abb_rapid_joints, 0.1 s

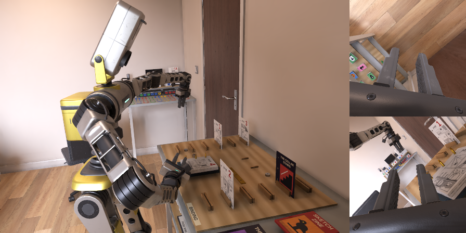R joints 54 48 -111 109 -132 -43 -150, 315 0 140, 21 96 19, 84 -8 -53, 26. L joints 100 74 -115 30 -91 87 -83, 301 753 187, -20 17 -97, 63 78 0, 26. Torso joints 464. Base. Camera 364 -986 604, -6 96 -27, 100 5 -5
T_ROB_R: MoveAbsJ [53.8,47.9,-111.2,109.2,-132.4,-43.1,-149.9], vmax, fine, tool0;
T_ROB_R: g_MoveTo 26.2;
T_ROB_L: MoveAbsJ [100.3,73.5,-114.8,30.1,-90.6,86.7,-82.7], vmax, fine, tool0;
T_ROB_L: g_MoveTo 26.2;
Set_torso [464.2];
Set_base [0.0,0.0,0.0];

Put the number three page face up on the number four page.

T_ROB_L: MoveAbsJ [100.2,73.3,-114.8,30.1,-90.6,86.7,-82.5], vmax, fine, tool0;
Set_base [0.0,0.0,-3.5];
